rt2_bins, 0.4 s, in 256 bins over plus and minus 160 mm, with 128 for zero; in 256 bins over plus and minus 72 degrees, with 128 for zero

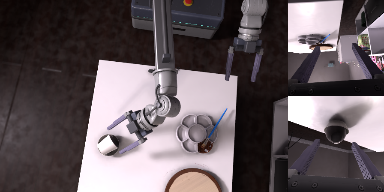R 956 -158 77, 47 -61 -64, 79 61 0, 80. L 679 237 96, 82 9 -56, -10 99 0, 80. Camera 979 -62 972, -20 -3 -98, -15 99 0

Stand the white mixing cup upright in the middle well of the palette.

0 140 112 106 142 138 135 48 128 128 128 128 128 128 0
